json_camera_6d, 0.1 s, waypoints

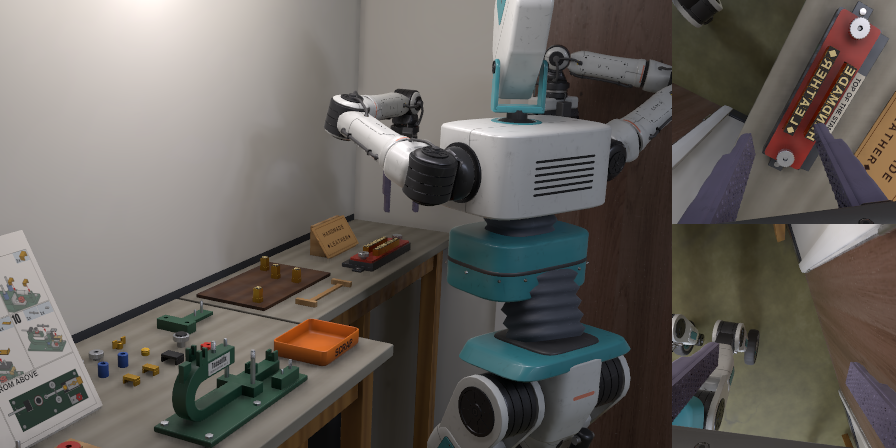R 519 -144 2252, -2 97 24, 82 -12 56, 128. L 161 -43 2280, -3 97 24, -99 1 -15, 60. Base. Camera 632, 2 -97 -24
{"right": {"position": [0.519, -0.144, 2.252], "rotation": [-0.571, -0.212, 0.793, 0.820, -0.119, 0.559], "gripper": 0.128}, "left": {"position": [0.161, -0.043, 2.280], "rotation": [0.144, 0.245, -0.959, -0.989, 0.008, -0.147], "gripper": 0.060}, "base": [0.000, 0.000, 0.000]}

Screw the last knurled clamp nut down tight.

{"done": true}
